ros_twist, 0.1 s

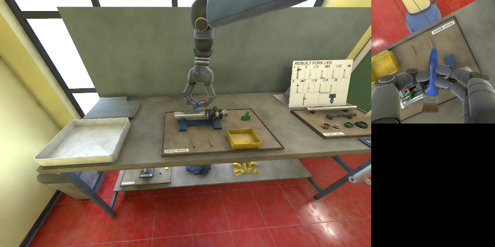R 670 -39 158, -26 4 -97, 39 92 -6, 10, tips 0 -18 158, 15 15 160, -15 15 160. Base. Camera 141 0 485, 77 3 -64, 4 -100 0

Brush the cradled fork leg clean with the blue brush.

twist: {linear: {x: -0.120, y: 0.082, z: -0.033}, angular: {x: 0.21, y: 0.14, z: 0.59}}
gripper: {position: 0.000}
thumb: {thumb_x: 0.000, thumb_y: 0.000, thumb_z: 0.000}
index: {index_x: 0.000, index_y: 0.000, index_z: 0.000}
middle: {middle_x: 0.000, middle_y: 0.000, middle_z: 0.000}
cmd_vel: {linear: {x: 0.000, y: 0.000}, angular: {z: 0.00}}
